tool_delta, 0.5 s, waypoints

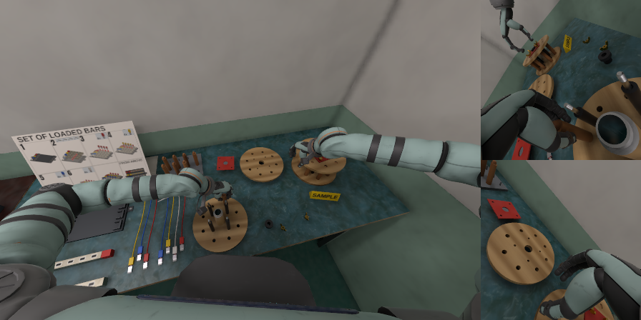R 225 491 418, 0 100 0, -29 0 96, 42, tips 13 12 105, 20 66 105, 6 67 106. L -64 579 298, -1 100 3, -86 1 -51, 14, tips 13 -25 105, 20 -51 106, 5 -52 106. Base. Head 3 49. Camera 663, 0 76 65, 100 0 0

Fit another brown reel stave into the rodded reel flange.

R500500500500500500501t500499500i500500500m500500500 L500500501500500500514t500506500i500492500m500493500 B500500500
